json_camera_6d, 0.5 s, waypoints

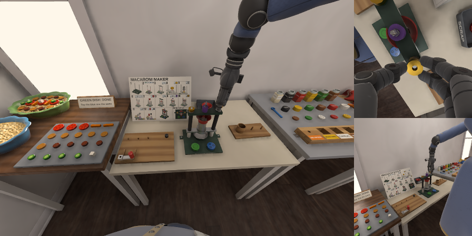R 212 -68 576, -3 74 67, 46 -59 67, 20, tips 0 -21 176, 15 21 177, -15 21 177. Head 8 42. Camera 588, 0 -74 -67
{"arm": {"position": [0.212, -0.068, 0.576], "rotation": [-0.889, -0.326, 0.323, 0.458, -0.588, 0.667], "gripper": 0.020, "thumb": [0.000, -0.021, 0.176], "index": [0.015, 0.021, 0.177], "middle": [-0.015, 0.021, 0.177]}, "head": [0.139, 0.730]}

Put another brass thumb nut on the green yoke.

{"arm": {"position": [0.212, -0.060, 0.583], "rotation": [-0.889, -0.315, 0.333, 0.458, -0.593, 0.663], "gripper": 0.005, "thumb": [0.000, -0.006, 0.170], "index": [0.015, 0.008, 0.172], "middle": [-0.015, 0.007, 0.172]}, "head": [0.138, 0.730]}
